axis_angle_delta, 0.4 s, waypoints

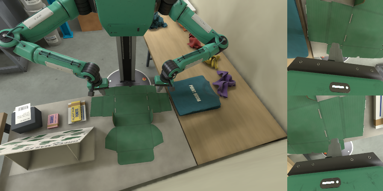R 479 -175 112, 0 13 -99, -2 -99 -13, 0. L 483 180 112, 1 -13 -99, -1 -99 13, 0. Base. Camera 957 -41 863, -50 13 -85, 13 99 8

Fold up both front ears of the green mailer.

right position: -7.3 -3.5 -1.9; rotation: -1.00 0.05 0.00 7.6
left position: -7.2 3.7 -2.0; rotation: 1.00 0.05 0.01 7.6
base: 0.0 0.0 0.0
